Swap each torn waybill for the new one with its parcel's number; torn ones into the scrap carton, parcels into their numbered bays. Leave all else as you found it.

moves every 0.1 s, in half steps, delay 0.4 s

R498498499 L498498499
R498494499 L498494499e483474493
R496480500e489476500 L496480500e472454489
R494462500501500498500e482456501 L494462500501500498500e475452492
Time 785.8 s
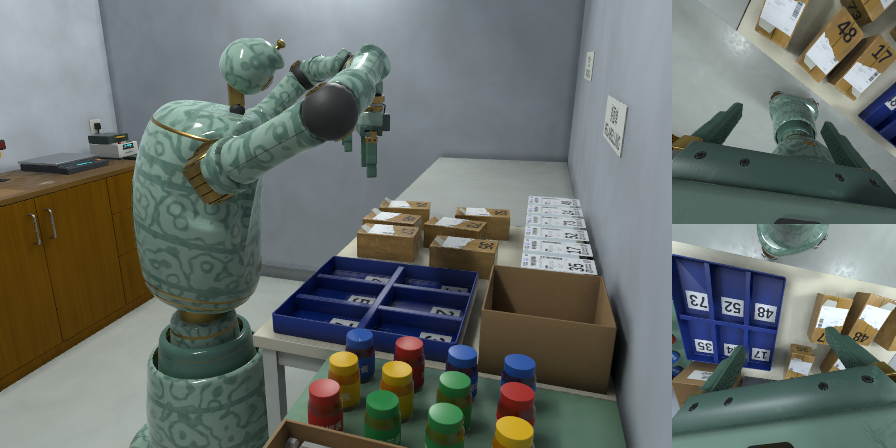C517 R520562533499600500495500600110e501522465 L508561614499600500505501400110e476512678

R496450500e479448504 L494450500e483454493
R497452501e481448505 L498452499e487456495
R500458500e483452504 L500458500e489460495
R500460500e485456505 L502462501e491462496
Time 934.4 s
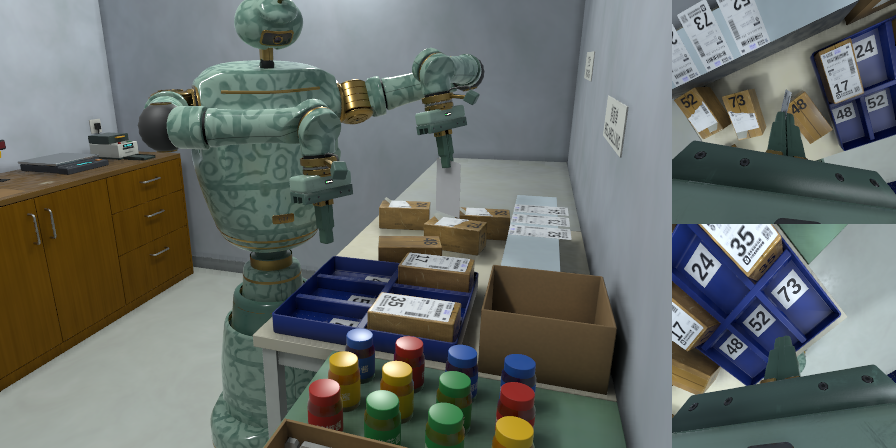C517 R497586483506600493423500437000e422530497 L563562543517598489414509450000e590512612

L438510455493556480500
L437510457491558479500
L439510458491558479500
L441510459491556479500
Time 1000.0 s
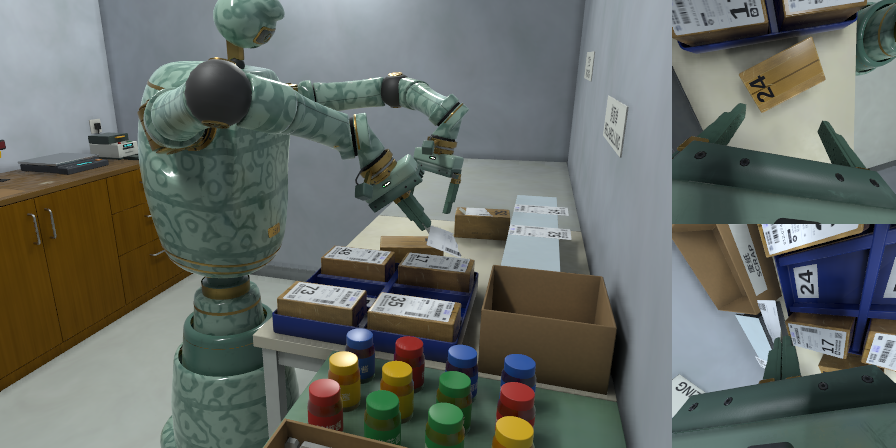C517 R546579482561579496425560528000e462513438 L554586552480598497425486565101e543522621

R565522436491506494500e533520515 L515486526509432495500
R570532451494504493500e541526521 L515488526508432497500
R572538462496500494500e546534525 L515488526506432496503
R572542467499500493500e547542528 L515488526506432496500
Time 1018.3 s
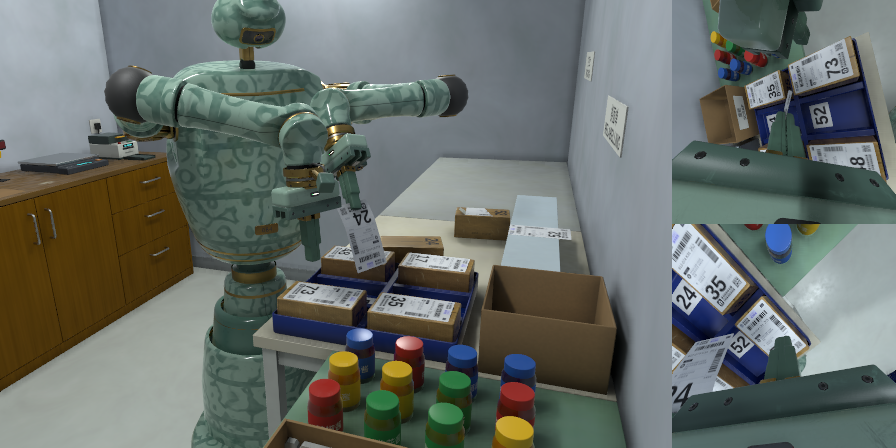C517 R492586461506600493424500435000e418514475 L510570488519582446446554564000e565523549

B503484564
B504482570
B504481574
B504481577
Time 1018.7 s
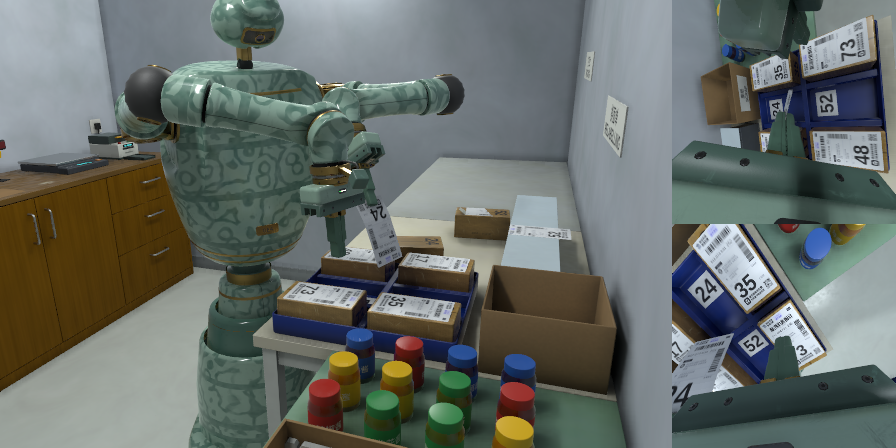C517 R505586465506600494433500426000e428514471 L519570494525582449438554557000e565523561

B505481578
B505481576
B504482573
B504483568
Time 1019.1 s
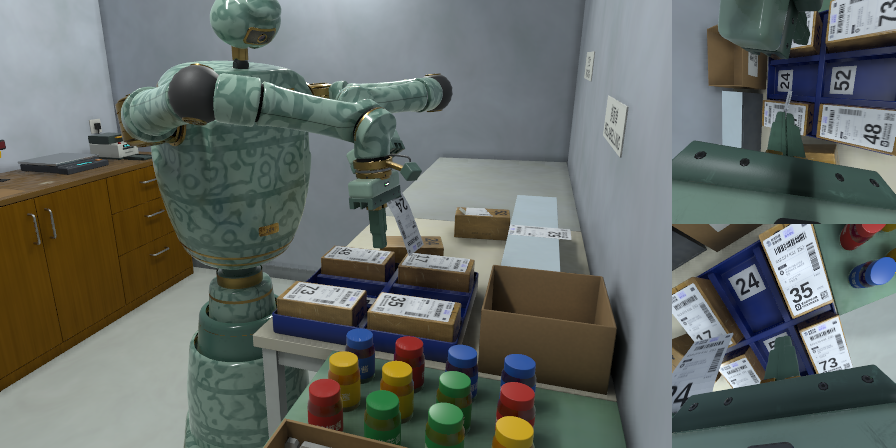C517 R524586477508600496451500413000e448514466 L532570508536582456427554542000e563523583

B503485562
B503487554
B502489545
B502491536
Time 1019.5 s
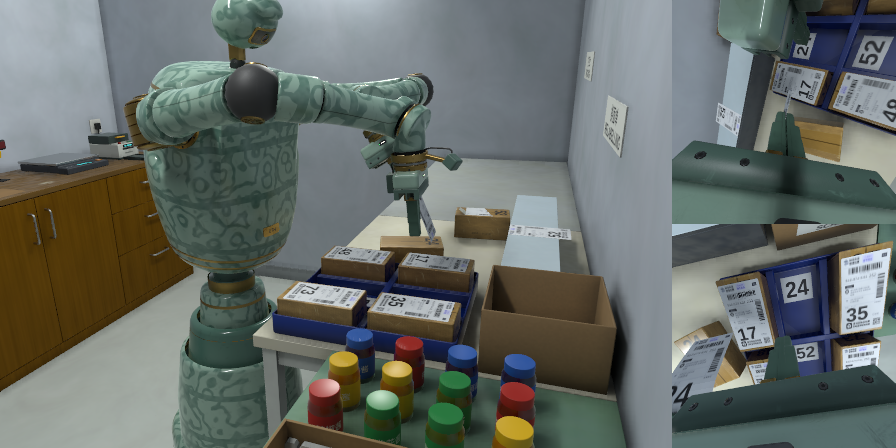C517 R542586494508600498472500404000e470514465 L542570526545582465419554524000e555523606

B501493525
B500496513
hold
hold
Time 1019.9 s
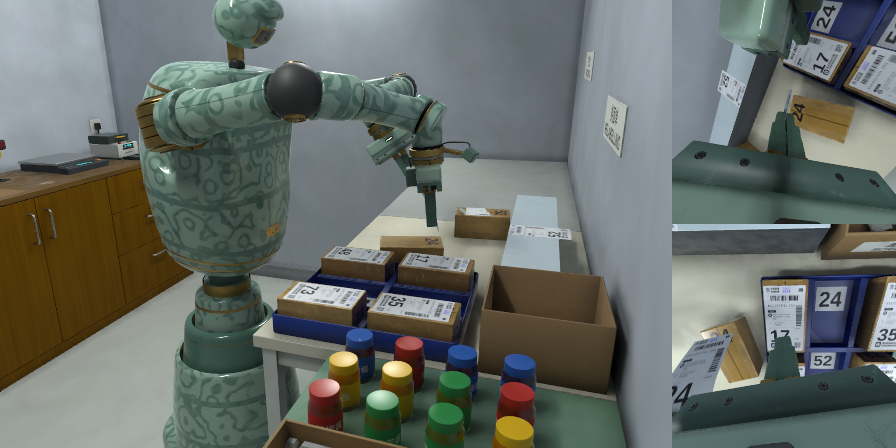C517 R551586507509600499487500401000e486514468 L547570539550582472417554511000e546523621

hold
hold
L499510497
L500520496
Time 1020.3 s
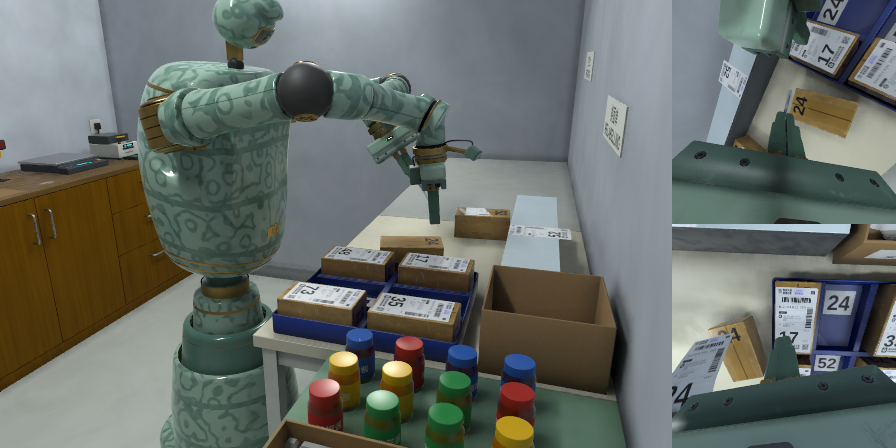C517 R553586510509600499491500400000e491514469 L547570542551582474416554508000e543523625

L502526496
L502522496
L501514498500498500500
hold
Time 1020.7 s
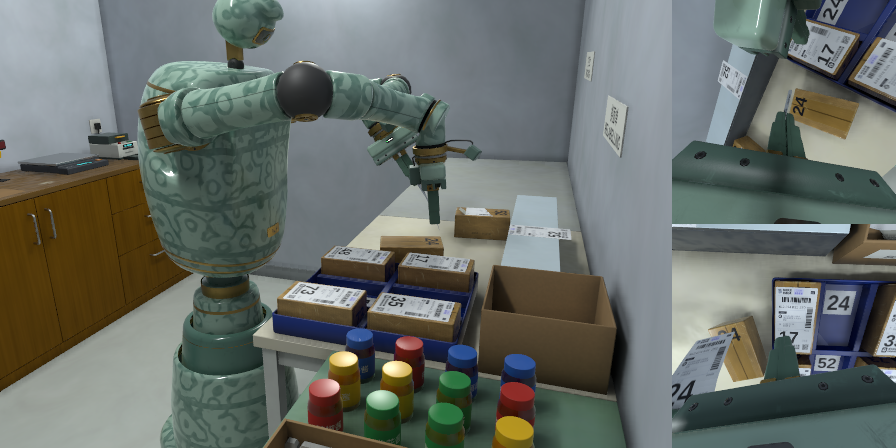C517 R553586510509600499491500400000e491514469 L547572542551582474416554508000e543523624

hold
hold
hold
L500514500
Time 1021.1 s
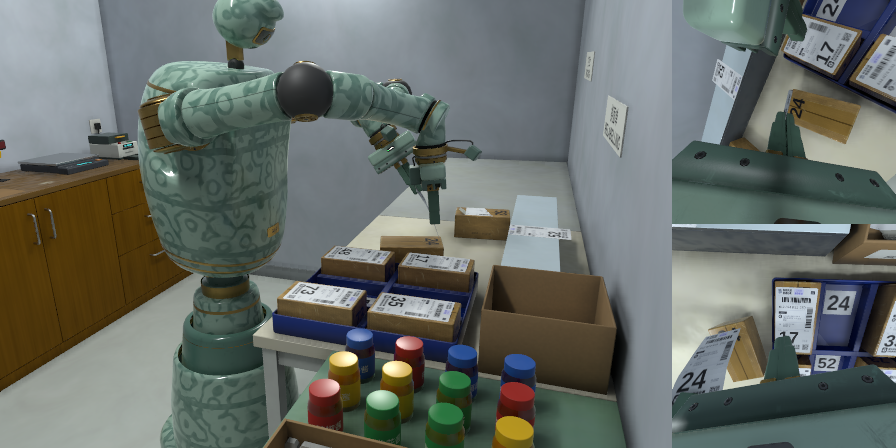C517 R553586510509600499491500400000e491514469 L548576541551582475416554507000e543526623

L496528498500502500500
L483532500
L466528504
L459530505
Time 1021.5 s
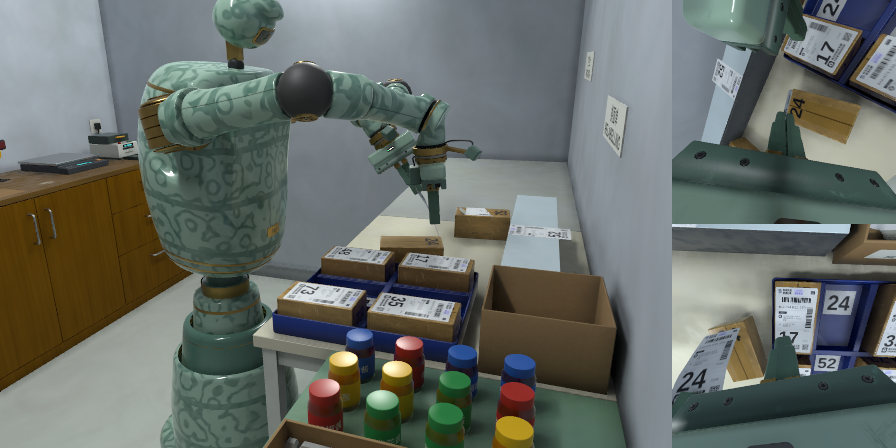C517 R553586510509600499491500400000e491514469 L548576541551582475416554507000e543526623

R500502506499504502500 L460532503
R506520539503518510500 L467536502
R512538576505534519500 L473540502
R514546594505540524500 L477542504
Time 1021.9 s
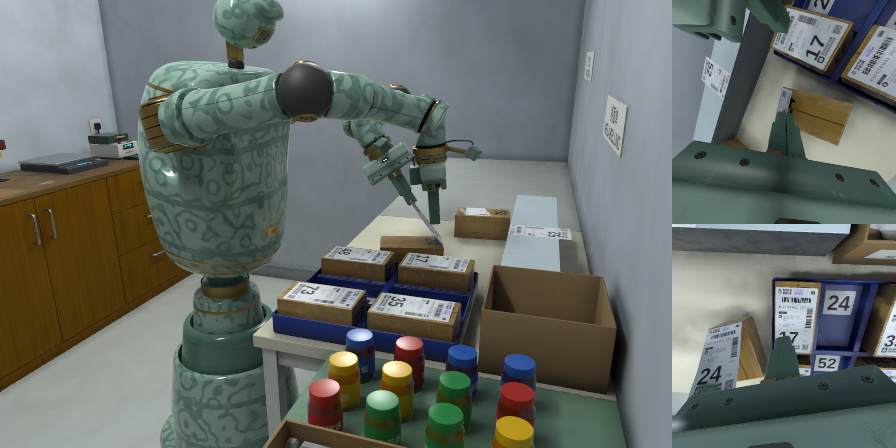C517 R553586510509600499491500400000e491514469 L543583541551582474416554508000e543530622

R514548594506538522500 L481542503
R507554589504526512500 L486542503
R501558578502512505500 L491538501
R499554551 L496522500501500498500
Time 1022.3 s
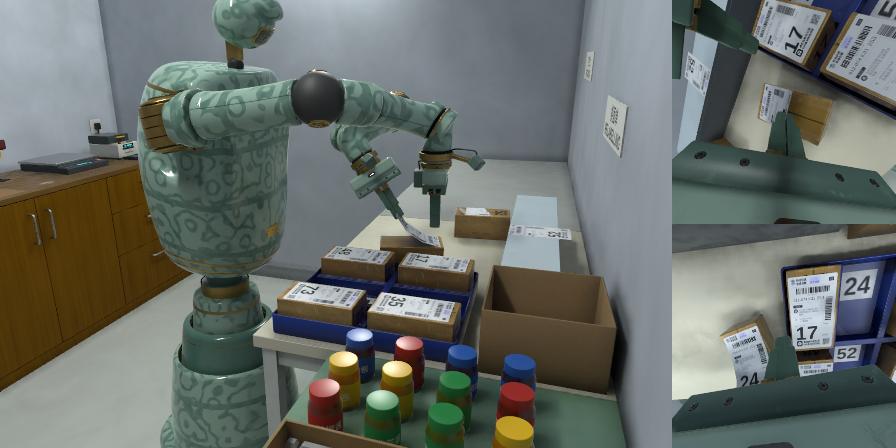C517 R555592521498600501473500404000e495518478 L537592542551582474416554508000e543535619

R500544522 L497506501501500498520
R500526504 L498504499
hold
hold
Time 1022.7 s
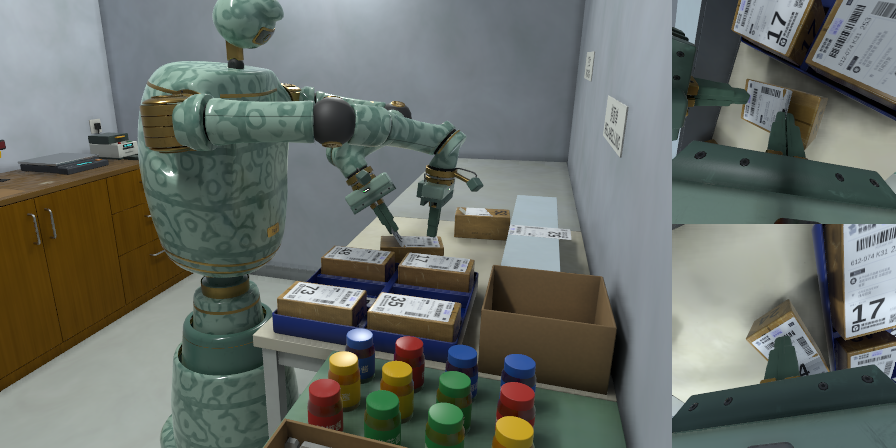C517 R556604539489599504458500409000e501530500 L534600542551582474416554508000e543541618

hold
hold
L500496500499500502500
L488480502500500511500
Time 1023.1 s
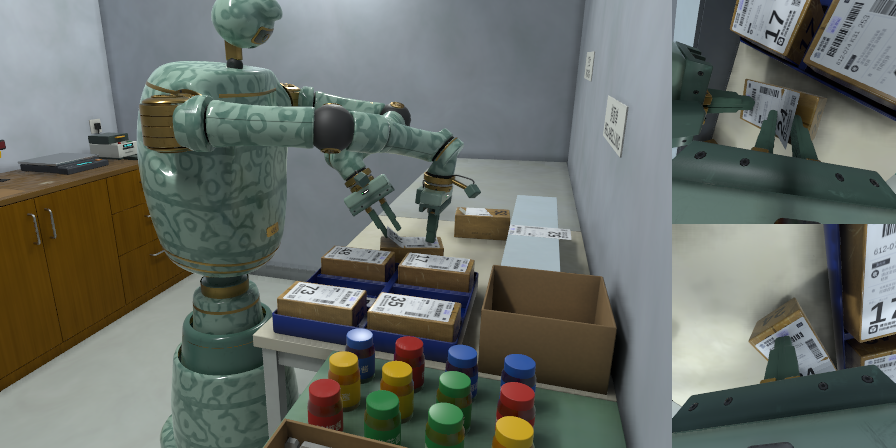C517 R556606541490599504458500409000e501534503 L534600542552582474417555508020e542542617

L480462502501500518500
L482466501501500513500
L491484501500500504489
L503510499499500497500
L516530498499500493485
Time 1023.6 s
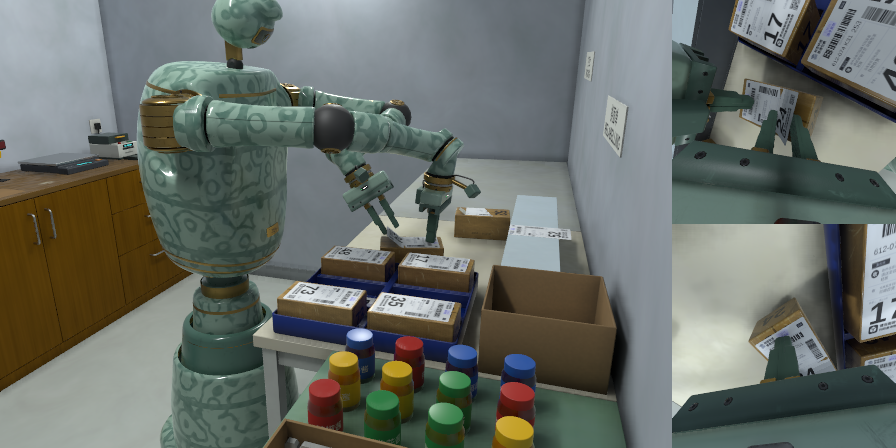C517 R556606541490599504458500409000e501534503 L532597542547584475414550508020e543541618

L526538500
L530534499501500498500
L524532499
L512528498
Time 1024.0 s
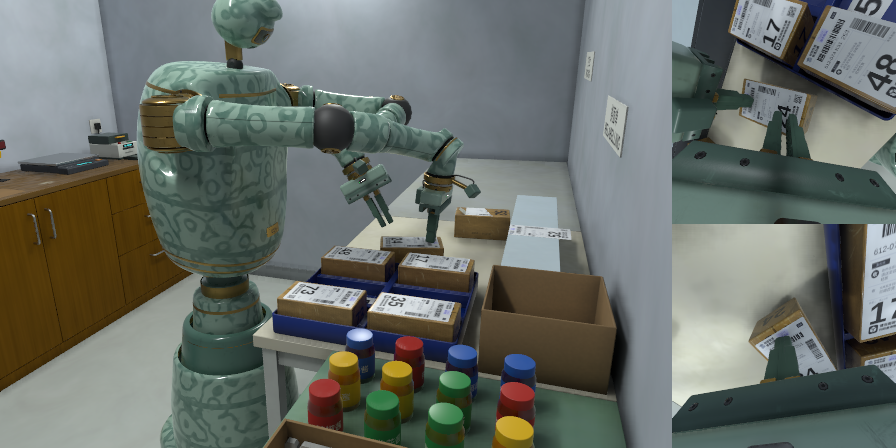C517 R556606541490599504458500409000e501534503 L530596542545585474413549508000e543538618

L488516502
L468502504
L474482511
R500512500 L498458521
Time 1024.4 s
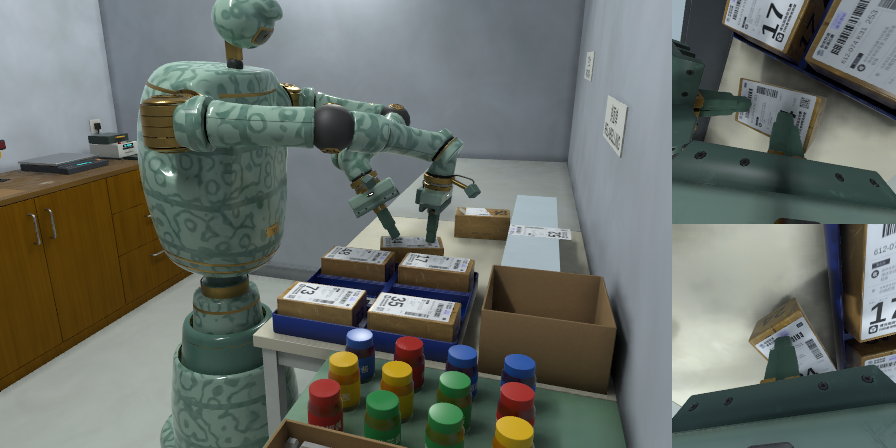C517 R556606541490599504458500409000e501534503 L535604542547585475414550508000e542544619

R500502500 L530464549
R496490500500498500500 L548484578501500503500
R482490501498486495500 L554492589501500503500
R465492501497474492500 L554490589503504503510
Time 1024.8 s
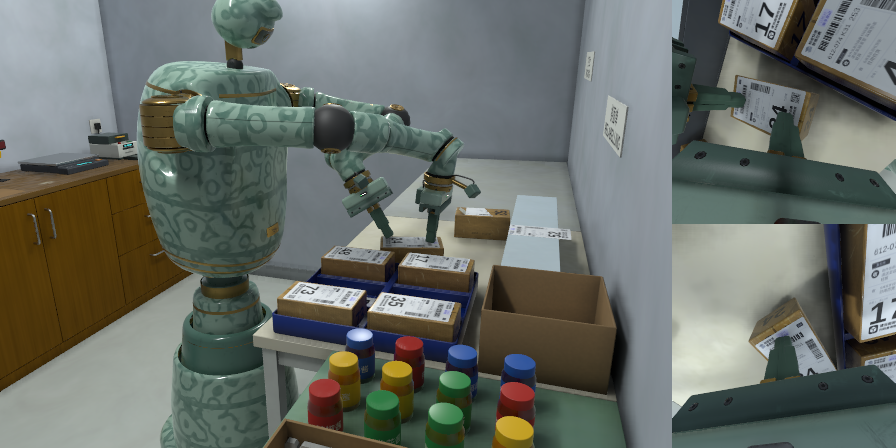C517 R556606541490599504458500409000e501534503 L531601544547584475414551508000e542544618

R454496501497468492500 L559488578511518505508
R458500502499470493500 L564484565521532506509
R473510502500478496500 L566482550529542508500
R489514500501486498500 L563480541534548507508
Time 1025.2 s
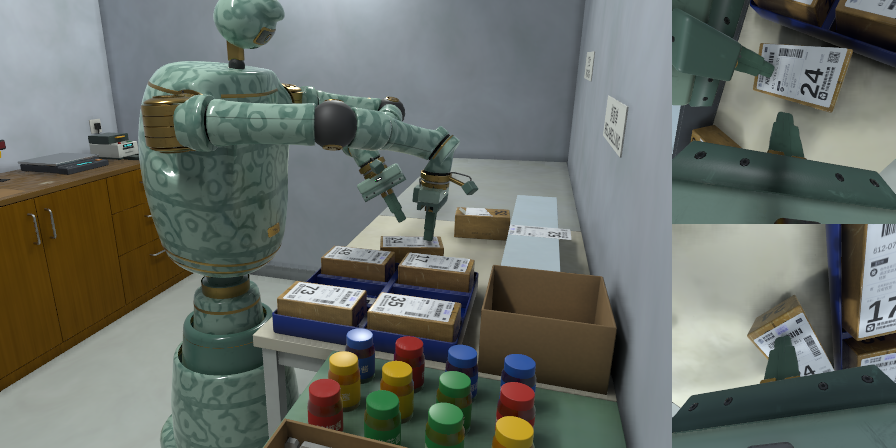C517 R554605541492600503465500406000e501531500 L542597560545585475413549509000e540539638

R496500498500486500500 L562480538533552509500
R498482499498484499540 L563482541531552508511
R500466500498490488540 L563486541529552509500
R497460501497498475540 L561488540527554509515
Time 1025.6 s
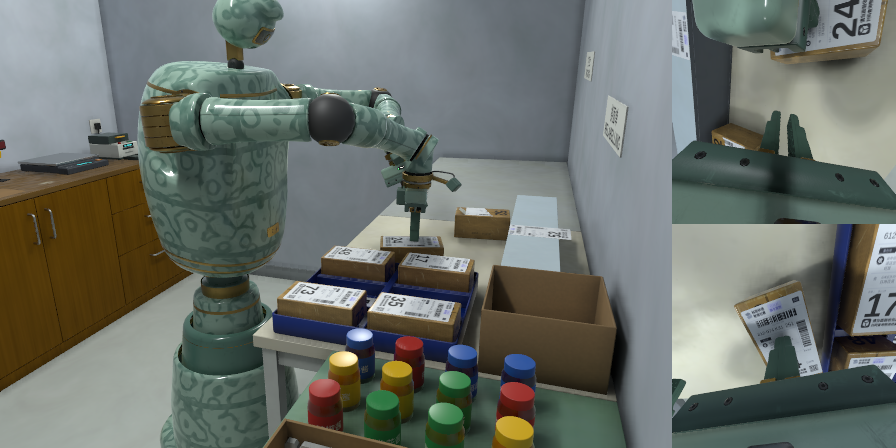C517 R546606541497600500483500401000e500528492 L556594573535591479417541538019e534534655

R494460500498500469540 L562492538522556509500
R496464500499500470540e488450476 L562498538519556512518
R498478499499500482522 L562502538514556512500
L561506540512558513519
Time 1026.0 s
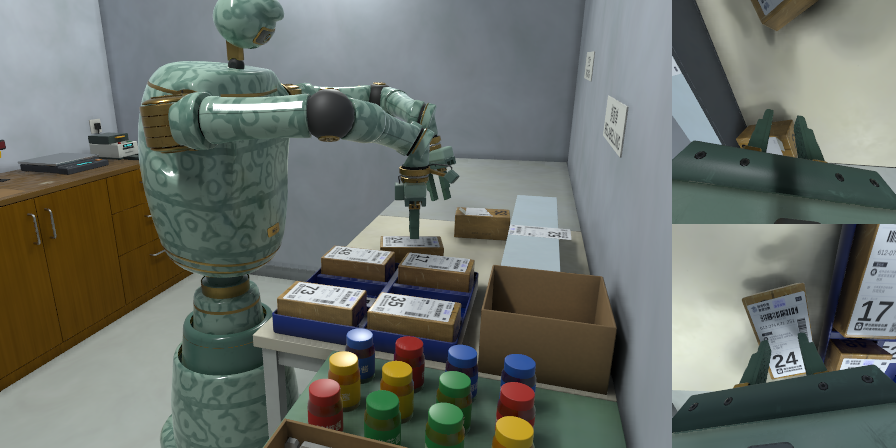C517 R547602541503600499492500400049e499526490 L570591581522597489438523575043e534530656

R500500500500500500500 L561510540511558515500
L560510537509556515519
L557510536507554514500
L551508534508548512500
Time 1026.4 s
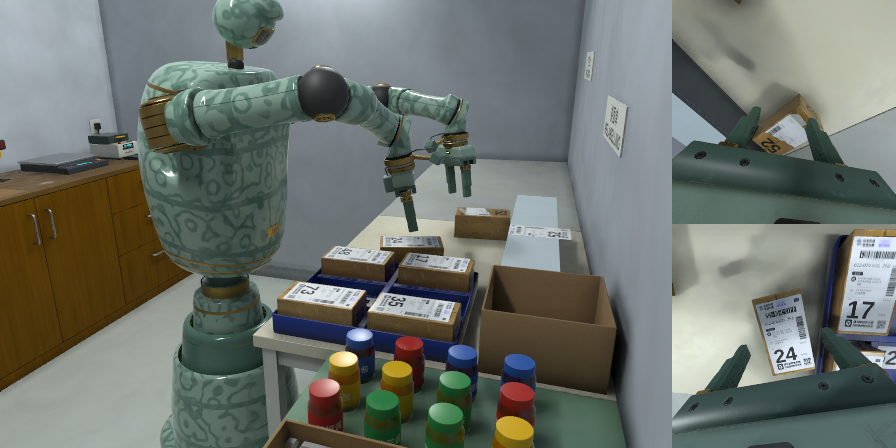C517 R546596541521598498492500400100e497516485 L584590590509599494474508596078e536530652

L533506524506532507500
L514502512503516503500
hold
hold
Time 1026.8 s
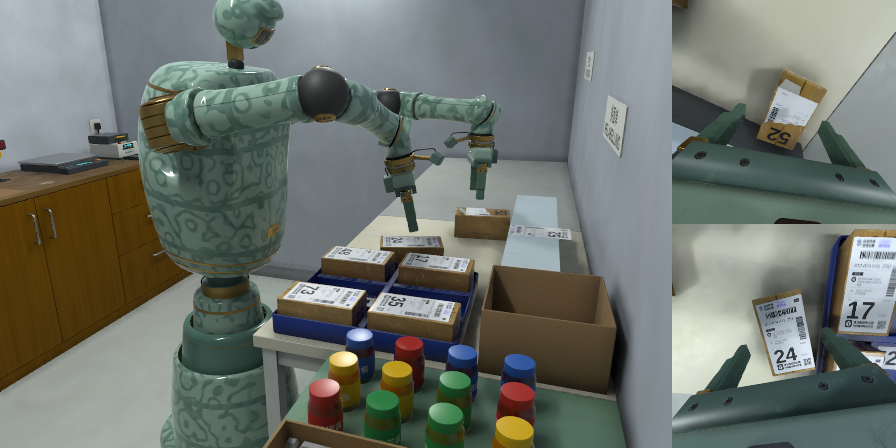C517 R546596541521598498492500400100e497516485 L598592598496600499515501599101e540533641

L500500500501500498500
hold
R500504500 L500504500
R502528501500500496500 L503534499500502500500
